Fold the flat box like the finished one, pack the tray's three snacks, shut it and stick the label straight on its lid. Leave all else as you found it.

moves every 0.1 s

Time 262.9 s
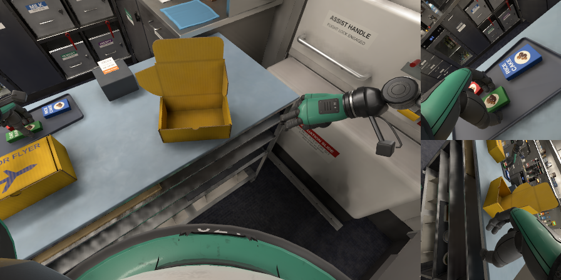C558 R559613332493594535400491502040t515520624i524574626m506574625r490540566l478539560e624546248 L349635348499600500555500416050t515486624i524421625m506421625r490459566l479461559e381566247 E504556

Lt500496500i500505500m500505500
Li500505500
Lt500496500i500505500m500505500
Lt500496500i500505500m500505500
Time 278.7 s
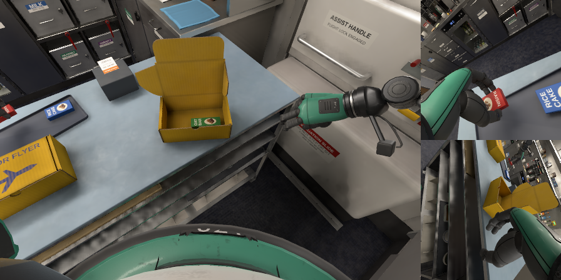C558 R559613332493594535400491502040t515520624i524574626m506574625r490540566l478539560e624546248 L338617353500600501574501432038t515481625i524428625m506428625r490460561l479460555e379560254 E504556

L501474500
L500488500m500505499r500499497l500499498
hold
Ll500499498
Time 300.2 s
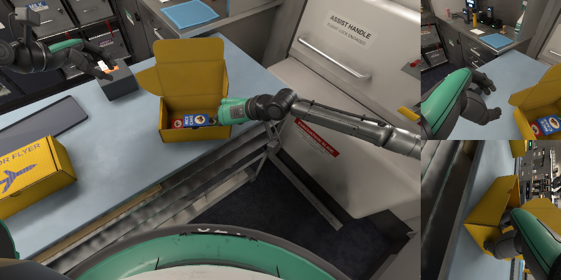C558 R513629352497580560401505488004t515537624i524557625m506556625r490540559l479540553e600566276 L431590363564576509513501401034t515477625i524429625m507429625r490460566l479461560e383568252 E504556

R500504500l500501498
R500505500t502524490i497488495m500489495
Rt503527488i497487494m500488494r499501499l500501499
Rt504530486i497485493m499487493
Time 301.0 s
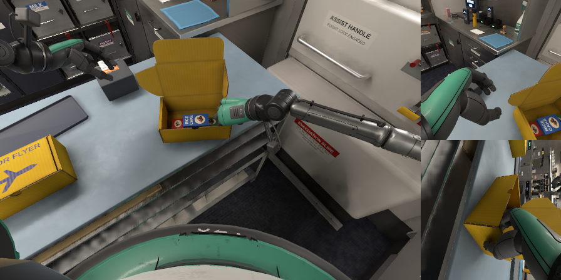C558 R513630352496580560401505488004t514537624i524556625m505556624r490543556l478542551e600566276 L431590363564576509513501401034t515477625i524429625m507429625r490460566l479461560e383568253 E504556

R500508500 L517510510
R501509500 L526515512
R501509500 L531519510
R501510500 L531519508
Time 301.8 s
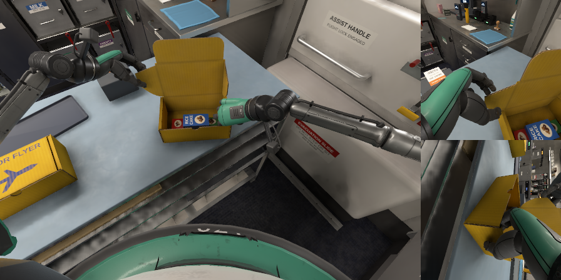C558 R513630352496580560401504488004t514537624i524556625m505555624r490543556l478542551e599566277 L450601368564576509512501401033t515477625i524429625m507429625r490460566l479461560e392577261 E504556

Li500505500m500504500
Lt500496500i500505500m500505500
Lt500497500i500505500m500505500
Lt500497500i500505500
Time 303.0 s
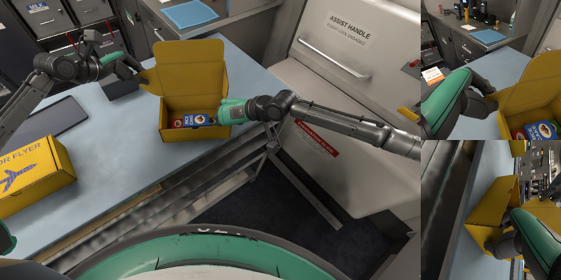C558 R513630352496580560401504488004t514537624i524556625m505555624r490543556l478542551e599566277 L451602368564576509513502401001t515463624i524447626m507446625r490460566l479461560e393577261 E504556

Lt500496499i499505499m499502499
Lt501483493i497510496m499507495r500500497l500500498
Lt503472486i495516493m498512492l501500497
Lt504469483i495518491m499514491r500500497
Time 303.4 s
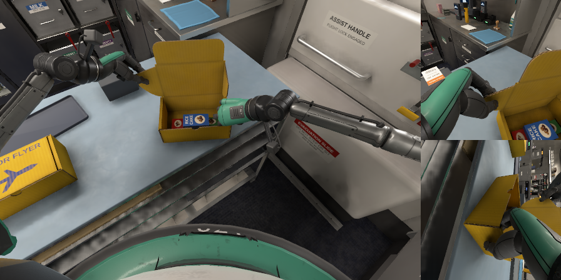C558 R513630352496580560401504488004t514537624i524556625m505555624r490543556l478542551e599567277 L451602368564576509512502401000t515461624i522449626m505448624r490460564l479461558e393577261 E504556

L499501502500499500500t505469484m500514492r500500497l501499497
L498502500499493501500i500519491r500500497
L499501498499487500500t504470485r500500497l500500498
L501501495499479500500i496517492r500500497l500500498
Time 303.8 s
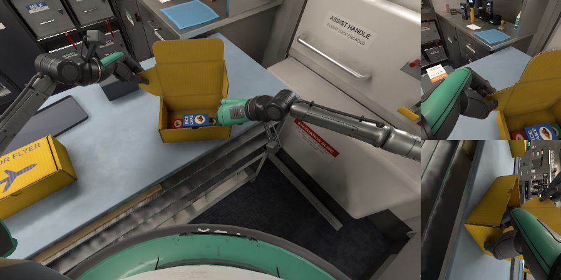C558 R513630352496580560401504488003t514537624i524556625m505555624r490543556l478542551e599567276 L451602368563577513518501402000t515461624i524449625m503449624r490460561l479460555e393579259 E504556

L502501494499472499500
L504501493499468499500m502514492r500499497l500499498
L505501492499468500500
L506501492499468500500
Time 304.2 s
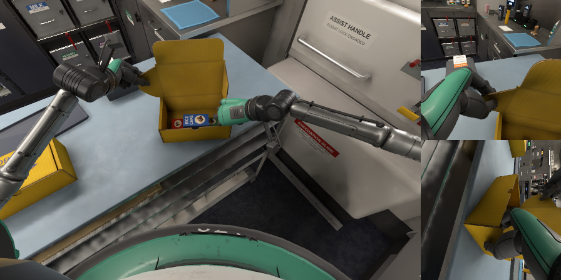C558 R513630352496580560401504488003t514537624i524556625m505555624r490543556l478542551e599567277 L452602366554577535554501416000t514461623i523450625m505447625r490460558l479459553e402589254 E504556

L509501491499468499500r500499498l500499498
L514501490499468499500
L517501489499470500500t503477490i497511495m497513493r500499499
L517501491500481500500t501492498i499504499m499505498r500500501l500500501
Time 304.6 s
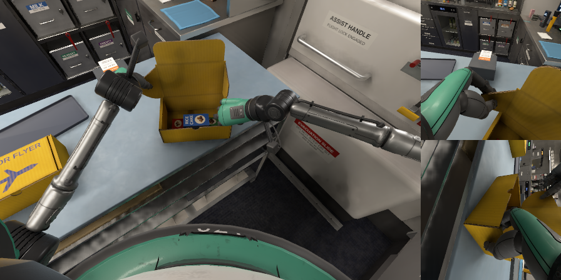C558 R513630352496580560401504488004t514537624i524556625m505555624r490543556l478542551e600566277 L454602361531577556587500451000t514460623i523450625m507446626r490458556l478458551e420598255 E504556

L514502494t500501500i500500499m501500500r500501501
L511502496499501500500t500502500i500500499m502499500e501500500
L511503497499503500500t499500500i500502499m501500500l500501501
L512503497500504501500t499499499i500499500m500499500
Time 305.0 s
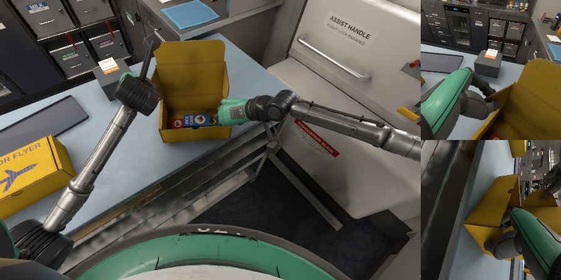C558 R513630352496580560401504488004t514537624i524556625m505555624r490543556l478542551e600567277 L458602358528576558590500457002t515463624i524448626m508445626r490459557l478459552e423599255 E504556

L514503497500505502500t499500499i500499499m500497500
R501510500 L515503496501505503500t499506499i500489499m500491500r500500502l501500502
L516503496501506504500t499501499i499496496m499498500r500500503l501501502
R501511500 L517504497502507505500t500506500i500487496m499494500r500500504l501502503
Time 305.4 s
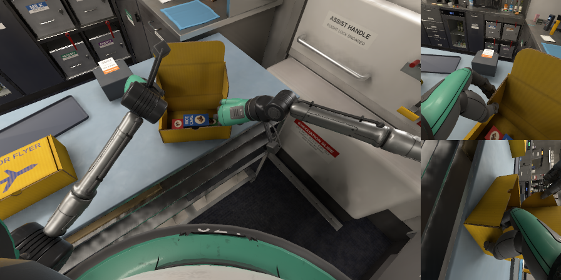C558 R513630352496580560401504488004t514537624i524556625m505555624r490543556l478542551e600567277 L463602356528576559588505452014t514468623i524438626m508439626r491460559l478460554e423599253 E504556

L519503498503507506500t501503501i500490497m499498500r500502503l501502503
L521504499504509508500t501508501i500487498m499492500r500501503
L523504503506511510500i500493498l500500502
L523505509508513512500t500508500i500495498m499492500r500500502l500500502e492496507
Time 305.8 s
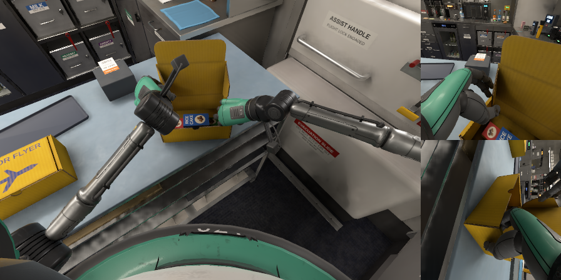C558 R513630352496580560401504488004t514537624i524556625m505555624r490543556l478542551e600567277 L469603355526575561581517444032t515474624i523420623m507434626r491461563l479461557e423599253 E504556

L522505514509514513500t500504500i500501499
L516505520507514512500i500503501r500500502l500500502
L511503523505513510500i500506501
L505502519502509507500i501506502
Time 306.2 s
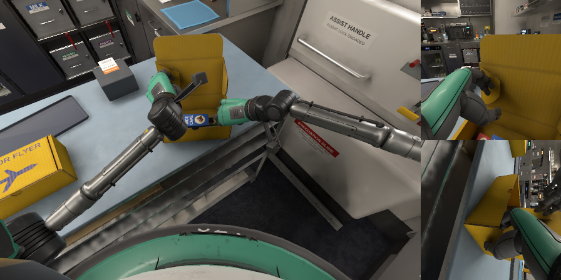C558 R513630352496579561401504488003t514537624i524556625m505555624r490543556l478542551e599567277 L476604362525573564566535434037t515478624i523423623m506429626r491461565l479461559e420597258 E504556

L502501512500505503500i501505502r499499501
L501501507498502501500i501503502
L499500502496502501500
L493497486492507505500i501500501
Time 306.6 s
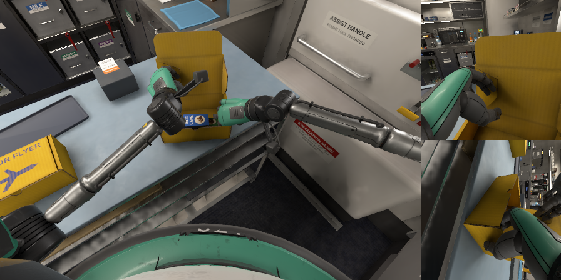C558 R513630352496579561401504488003t514537624i524556625m505555624r490543556l478542551e599567277 L477604365526574562562537431034t515478624i523429625m506429626r490460566l479461560e419596260 E504556

L486494468488513509500e462485491
L483490459485518511500e452477490
L485486462484519512500e457474497
L497474482485518511500e478478518
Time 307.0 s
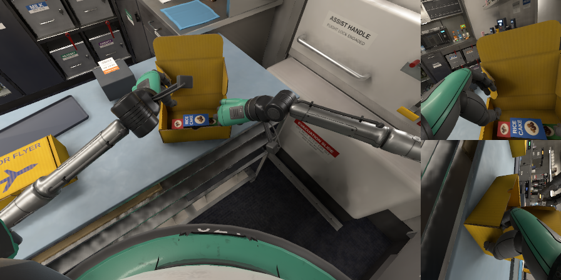C558 R513630352496579561401504488003t514537624i524556625m505555624r490543556l478542551e600567277 L471600349525587541540529413034t515478624i524429626m506429626r490460566l479461560e403588257 E504556

L510461504486517509500
L521449523486516507500i499500500
L524446532488514505500
L518445539492513500500
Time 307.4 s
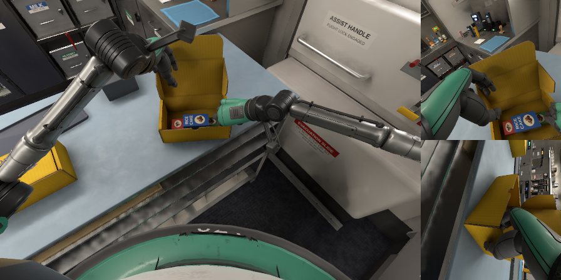C558 R513630352496579561401504488003t514537624i524556625m504555624r490543556l478542551e599567277 L476585352523595521520517403034t515478624i524429626m506429626r490460566l479461560e409581278 E504556

L509448543495511493500
L498460539499507488500
L492474531502503486500
L491489519503501490500
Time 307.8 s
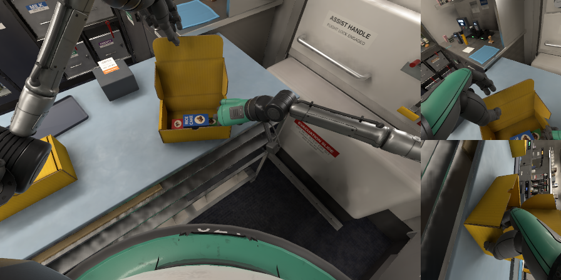C558 R513630352496579561401504488003t514537624i524556625m504555624r490543556l478542551e599567276 L478565368536592513508511401034t515478624i523429626m506429626r490460566l479461560e415575289 E504556

L496496509
L499501503
hold
hold
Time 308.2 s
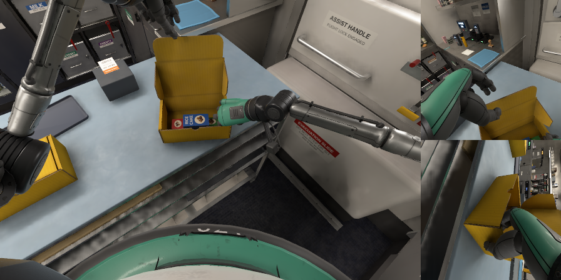C558 R513630352496579561401504488003t514537624i524556625m504555624r490543556l478542551e599567277 L478564370540591514508512401034t515478624i523429626m506429626r490460566l479461560e415575289 E504556

hold
hold
L500502504
hold
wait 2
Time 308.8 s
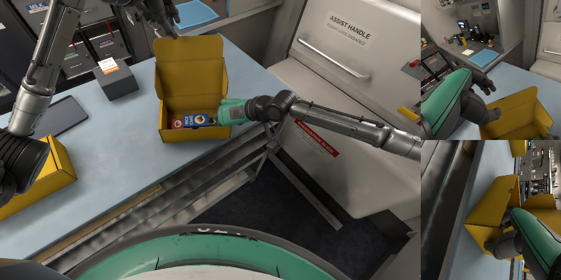C558 R513630352496579561401504488003t514537624i524556625m504555624r490543556l478542551e599567277 L478565371540591514508512401034t515478624i523429626m506429626r490460566l479461560e415575289 E504556

L499503509496499500500
L499508514493499500500
L499517512494499499500
L499526506
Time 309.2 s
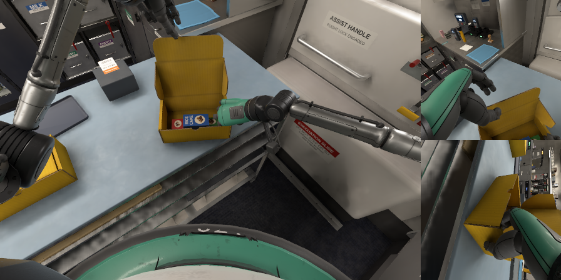C558 R513630352496579561401504488003t514537624i524556625m504555624r490543556l478542551e599567277 L477566373540591509509506401034t515478624i523429626m506429626r490460566l479461560e417574290 E504556

L499526502
L499520501t500497500i500503500m500503500
L500511501t500495500i500505500m500505500
Li500506500m500505500
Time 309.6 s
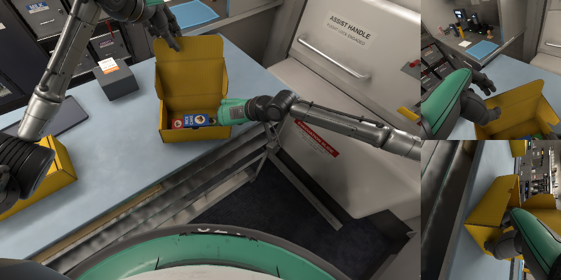C558 R513630352496579561401504488003t514537624i524556625m504555624r490543556l478542551e600567277 L477576374540591509510505401029t515476624i523431626m506431626r490460566l479461560e416578287 E504556

Lt500496500i500506500m500506500
Lt500496500i500506500m500505500
Lt500496500i500506500m500506500
Lt500496500i500506500m500506500
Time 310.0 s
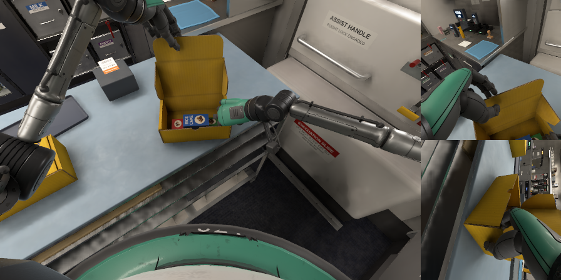C558 R513630352496579561401504488003t514537624i524556625m504555624r490543556l478542551e599567277 L477576373540591509510505401019t515471624i523438626m506437626r490460566l479461560e416578287 E504556

Lt500496500i500506500m500506500
Lt500496500i500506500m500506500
Lt500496500i500506500m500506500
Lt500495500i500506500m500506500
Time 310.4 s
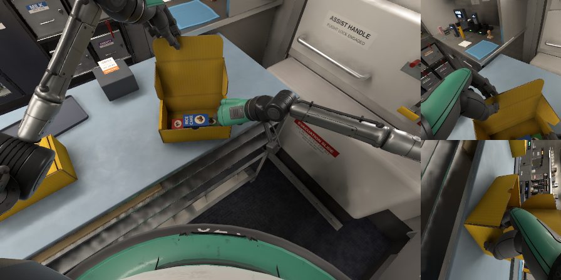C558 R513630352496579561401504488003t514537624i524556625m504555624r490543556l478542551e599567277 L477576373540591509510505401006t515466624i524446626m506445626r490460566l479461560e416578287 E504556

Lt500495500
Lt500495500
L500501499504500501500t500494498i499505498m500503498
L501501496510500501500t502481492i497511495m499509494r500499498l501499498
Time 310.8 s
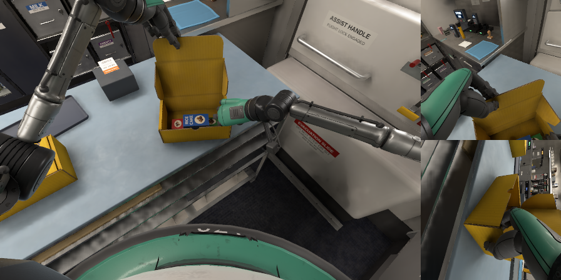C558 R513630352496579561401504488003t514537624i524556625m504555624r490543556l478542551e599567277 L477575373540591511510507401000t515463625i524448626m506448626r490460566l479461560e416578286 E504556

L501502492516500502500t503470485i495517492m499515491r500500497
L501503490520500502500t504468484i495518492m499515491l501500497e483513472
L501503489523500502500r500500497l501500497
L501504488524500502500i494519491r500500497
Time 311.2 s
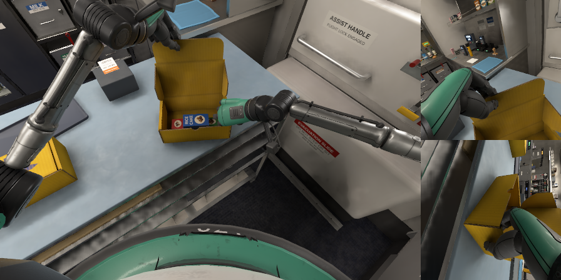C558 R513630352496579561401504488003t514537624i524556625m504555624r490543556l478542551e599567277 L478576370538587531509529405000t516461624i524449626m505450625r490460563l479461557e410583276 E504556

L500506489523500502500l500500498
L500507489523499502500r500500497l500500498
L500509490523499502500
L500511489524499503500t503470485i495521490r500499497l500499498
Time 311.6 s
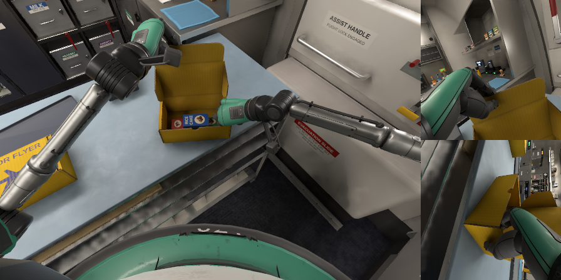C558 R513630352496579561401504488003t514537624i524556625m504555624r490543556l478542551e599567277 L478576365535571560508562422000t516461624i523447626m505450625r490460559l479460554e408590261 E504556

L500513490524500503500
L500515491524500502500
L500516493522499502500r500499498l500499498
L499517494520499502500
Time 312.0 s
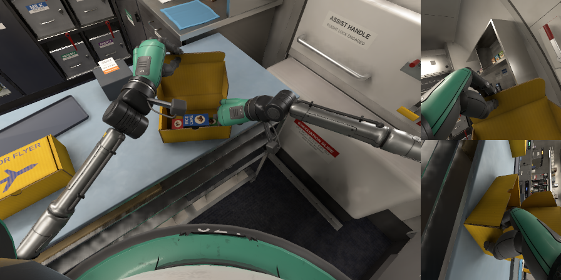C558 R513630353496579561401504488003t514537624i524556625m504555624r490543556l478542551e599567277 L479579361534549580506584446000t516461624i525448626m505450625r490459557l478459552e419599242 E504556

L499518496515499503500t500485494i497511496m500507496r500500499l500500499
L499518498508499502500t500501500i499500500m500501500r500501501l500501501
L498516501503499501500i500499500m500499500
L498514502502499500500t500502500i499498500r500500501
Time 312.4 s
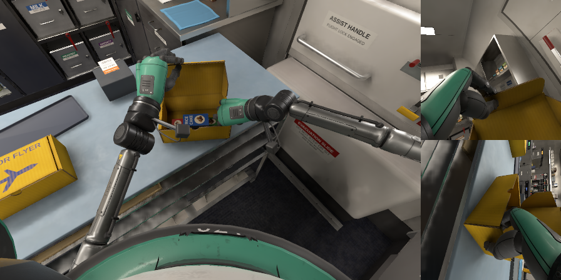C558 R513630353496579561401504488003t514537624i524556625m504555624r490543556l478542551e599567277 L479583359533537587504591460000t517461623i525446627m505447626r490460557l478460552e440603229 E504556

L499511502t500503500i500498500m500500499
R501511500 Lt500504500m500500498e509500497
L499506504499500500500t499504500i500493499m500496498r500500502l500500502
Lt499502501i500492499m500495498r500502504l501500503e492500503
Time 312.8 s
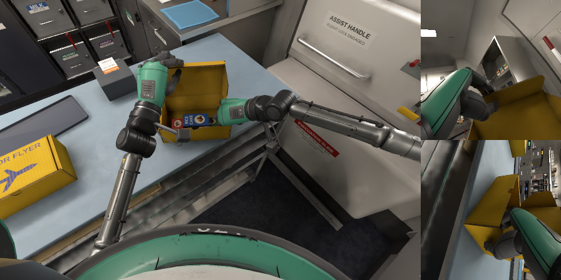C558 R513630353496579561401504488003t514537624i524556625m504555624r490543556l478542551e599567277 L479584358532535588504592462008t516465623i525442627m505443626r490459558l478460553e445603227 E504556

L499504504i499494498m501496499r500501508e492500502
Li499500499m501497499r500500507e493500502
Li499503499r500499507l500500502
Li499505500m501501499r500499505e495500502
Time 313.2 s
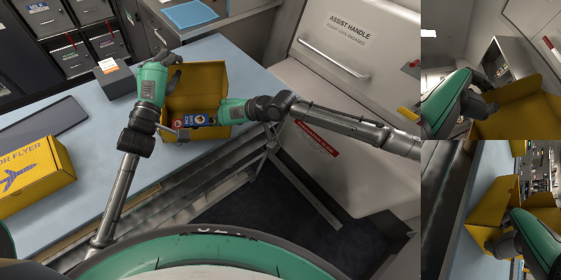C558 R513630352496579561401504488003t514537624i524556625m504555624r490543556l478542551e599567277 L479584358532535588503592462015t516466624i524436626m506437625r490460565l479460555e443603227 E504556

Lm501503500
Li499507499m500504500l500500502e494500503
Li499508498m500505499r499500502
Li499509498m500505499
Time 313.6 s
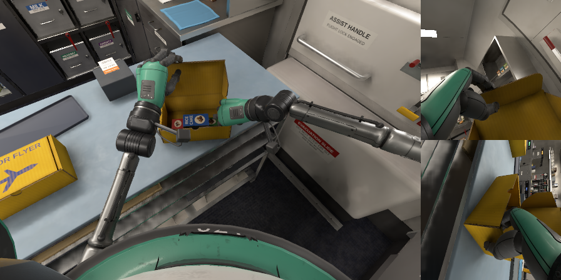C558 R513630352496579561401504488003t514537624i524556625m504555624r490543556l478542551e599567277 L478584358532535588504592462015t516466624i524436627m507437626r490459568l478460558e441603228 E504556

Li499510498m500506499r499500501e493500503
Li498510497m499506498
Li498510497m499506498r501500500l501501501
Lr500500499e492500503
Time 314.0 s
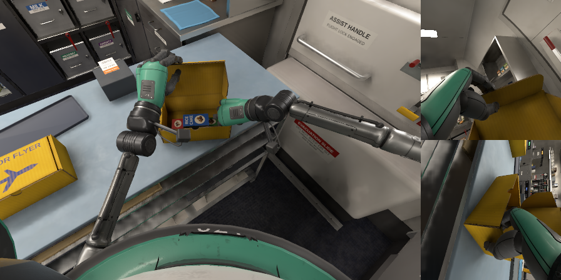C558 R513630353496579561401504488003t514537624i524556625m504555624r490543556l478542551e599567277 L478584358532535588504592462012t516466624i524439626m507439626r489460568l478460558e440603228 E504556

Li498509497r501500499
Lm499504498r500500499e489500504
hold
Le487499505
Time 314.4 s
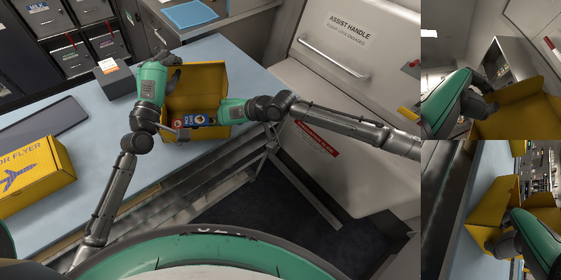C558 R513630353496579561401504488003t514537624i524556625m504555624r490543556l478542551e599567277 L478584358532535588504592462010t516466625i523441625m506441625r490460566l479461559e437603229 E504556

Lt499503500i499504497m500500499r500499500
L501508502500501500500i500503498e477497507
L501511501t500504500i500502498m500498500e477497506
L500513500497501500500t500504500i500500499m500496500e491499500
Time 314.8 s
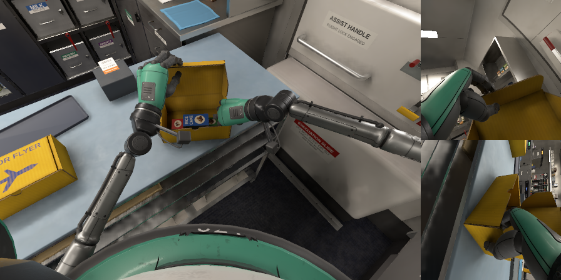C558 R513630353496579561401504488003t514537624i524556625m504555624r490543556l478542551e599567277 L479585357532534588504593463014t515469625i524440625m506439625r490459566l479461559e430602230 E504556

L500513500495500500500i500500499m500496500e510501493
L501513500494500499500t500504500i499497499m500494500
L501513500493501499500
L501515499491501499500t500507500i499494499m501492500
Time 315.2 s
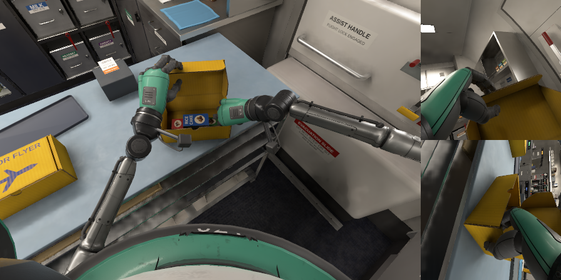C558 R513630352496579561401504488003t514537624i524556625m504555624r490543556l478542551e599567277 L479589356532540586504590457025t515473625i523434624m506432625r490459566l479461559e437602226 E504556

L501516499491501499500i500494500m501493500r500501501
L501512501493500499500t500504500i500495500e521499493
hold
hold
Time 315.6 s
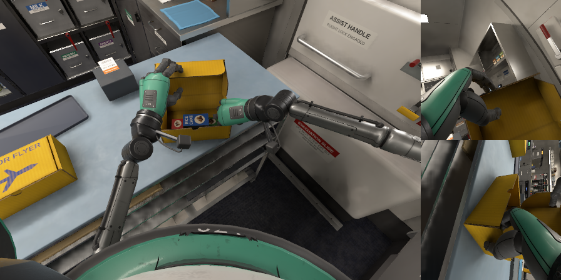C558 R513630352496579561401504488003t514537624i524556625m504555624r490543556l478542551e599567277 L479593355532546583505586450038t515478624i524426624m507423625r490460567l479461559e446602223 E504556

Lm499503500r500500499e491500503
L501504503i500501501m499504500
Li500502501m499505500
Lm499506500
